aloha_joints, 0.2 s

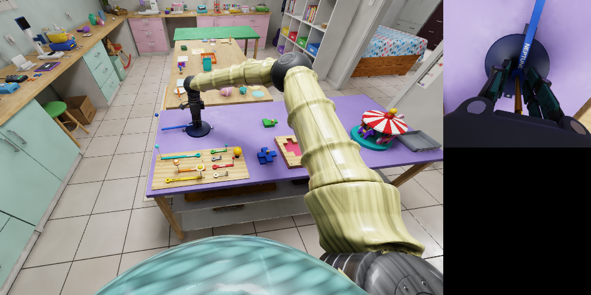R joints 102 20 55 68 -67 -66 -43, 931 -106 50, 1 0 -100, 99 -13 1, 35. Torso joints 597. Base. Camera 127 -23 678, 66 -19 -73, -28 -96 0
[1.773, 0.341, 0.965, 1.182, -1.163, -1.158, -0.744, 0.31, 0.597, 0.000, 0.000, 0.000]

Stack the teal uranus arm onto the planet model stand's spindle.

[1.810, 0.345, 0.964, 1.195, -1.143, -1.180, -0.744, 0.31, 0.598, 0.000, 0.000, 0.000]
